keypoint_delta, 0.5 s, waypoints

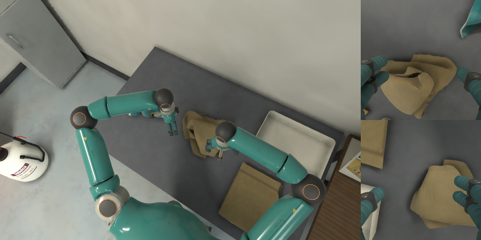R 80 986 267, 0 100 0, -97 0 22, 92, tips 0 -57 146, 12 51 147, -12 51 147. L -137 973 400, 0 100 -1, -17 1 99, 92, tips 0 57 146, 12 -52 147, -12 -52 147. Base. Camera 1170, -9 92 39, 99 10 0

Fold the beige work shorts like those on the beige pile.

R494533511470501504529501501t500515500i500484500m500484500 L518539499507498474492500530t500485500i500514500m500514500
